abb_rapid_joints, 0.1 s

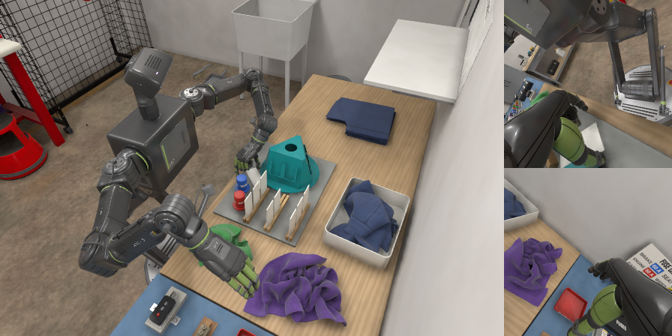R joints 98 60 -56 81 75 -96 16, 530 -407 297, 0 0 -100, 100 0 0, 96, tips 15 -12 123, 21 106 124, 4 106 125, -13 107 122, -28 104 102. L joints 82 65 -91 125 118 -66 -83, 301 164 25, 13 -12 -98, 65 76 -1, 55, tips 14 2 124, 15 -93 126, 7 -44 74, -10 -40 66, -21 -39 60. Torso joints 369. Base. Camera 749 -730 1020, -31 64 -70, 92 40 -4
T_ROB_R: MoveAbsJ [98.0,59.9,-56.3,81.2,74.7,-95.7,16.5], vmax, fine, tool0;
T_ROB_R: g_MoveTo 96.0;
T_ROB_R: Set_thumb [15.0,-12.0,123.1];
T_ROB_R: Set_index [21.1,105.6,124.2];
T_ROB_R: Set_middle [4.0,106.3,125.3];
T_ROB_R: Set_ring [-12.5,106.7,121.6];
T_ROB_R: Set_little [-28.1,104.4,102.2];
T_ROB_L: MoveAbsJ [82.2,65.5,-91.1,124.6,118.1,-66.5,-83.3], vmax, fine, tool0;
T_ROB_L: g_MoveTo 55.4;
T_ROB_L: Set_thumb [13.6,2.2,123.8];
T_ROB_L: Set_index [15.5,-92.6,125.8];
T_ROB_L: Set_middle [6.6,-43.7,74.2];
T_ROB_L: Set_ring [-9.7,-40.4,66.0];
T_ROB_L: Set_little [-21.0,-38.8,59.6];
Set_torso [369.3];
Set_base [0.0,0.0,0.0];

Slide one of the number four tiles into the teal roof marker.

T_ROB_R: MoveAbsJ [98.1,59.8,-56.3,81.2,74.7,-95.8,16.4], vmax, fine, tool0;
T_ROB_L: MoveAbsJ [81.8,65.8,-91.3,126.8,116.4,-63.8,-78.8], vmax, fine, tool0;
T_ROB_L: g_MoveTo 41.5;
T_ROB_L: Set_thumb [15.5,-0.9,124.3];
T_ROB_L: Set_middle [6.6,-43.7,74.3];
T_ROB_L: Set_ring [-9.8,-40.5,66.6];
T_ROB_L: Set_little [-20.6,-38.9,59.6];
